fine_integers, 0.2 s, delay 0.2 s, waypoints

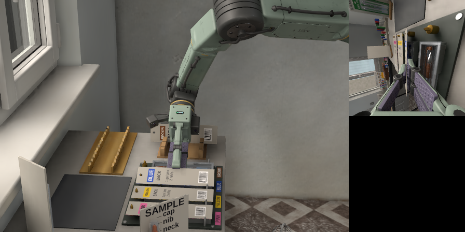R 640 225 36, -19 88 -44, 9 -43 -90, 1. Base. Camera 314 1298 633, 27 -88 -39, -96 -30 0
64031,22502,3638,-20183,-2068,1336,112,0,0,0

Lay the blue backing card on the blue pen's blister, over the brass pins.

64002,22598,3438,-21569,-2237,1172,197,-6,31,1
